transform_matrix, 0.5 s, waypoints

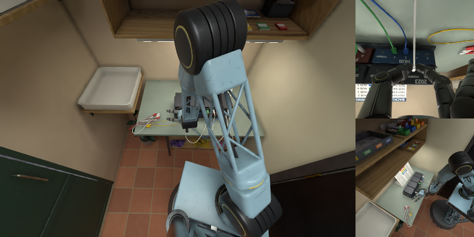R 557 329 111, 64 22 -74, -30 95 2, 4, tips 0 -17 175, 30 126 155, 0 11 178, -30 126 155. Base. Camera 8 224 899, 53 16 -83, 28 -96 0
matrix: -0.707 -0.298 0.641 0.557 -0.205 0.954 0.218 0.329 -0.677 0.023 -0.736 0.111; gripper: 0.004; thumb: 0.000 -0.017 0.175; index: 0.030 0.126 0.155; middle: 0.000 0.011 0.178; ring: -0.030 0.126 0.155
base: 0.000 0.000 0.000

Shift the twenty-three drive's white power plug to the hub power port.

matrix: -0.738 -0.280 0.614 0.546 -0.200 0.960 0.198 0.326 -0.644 0.023 -0.765 0.122; gripper: 0.000; thumb: 0.000 0.013 0.159; middle: 0.000 -0.032 0.148; ring: -0.030 0.127 0.156
